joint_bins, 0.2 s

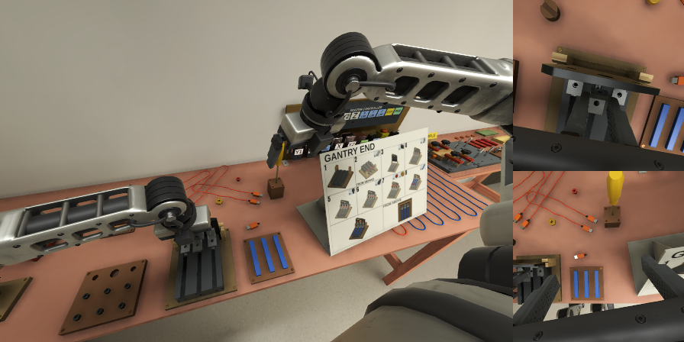R joints 114 70 -96 132 -92 87 -118, 387 -251 311, 37 0 -93, 0 -100 0, 110. L joints 77 21 -95 106 -116 81 -102, 407 21 112, 20 -3 -98, -18 -98 0, 24. Torso joints 483. Base. Camera 118 -35 546, 70 -31 -64, -41 -91 0

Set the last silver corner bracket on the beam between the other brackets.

128 128 128 128 128 128 128 255 125 126 126 122 125 124 125 53 128 128 128 128
